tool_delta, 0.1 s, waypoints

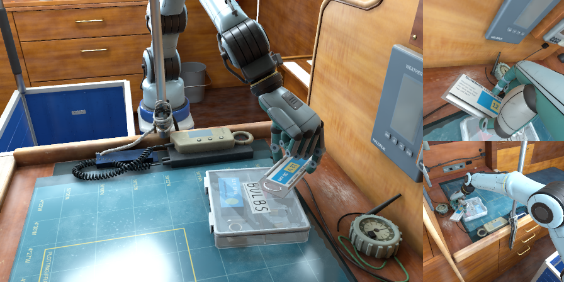R 173 458 690, 0 100 1, 80 1 -60, 36, tips 18 19 148, 18 91 149, 7 54 75, -12 51 67, -26 50 61. Camera 550, 0 51 86, 100 0 0

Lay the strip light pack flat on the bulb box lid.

R466488498499499534484t501518498i502483498m500499501r500500500l501500501
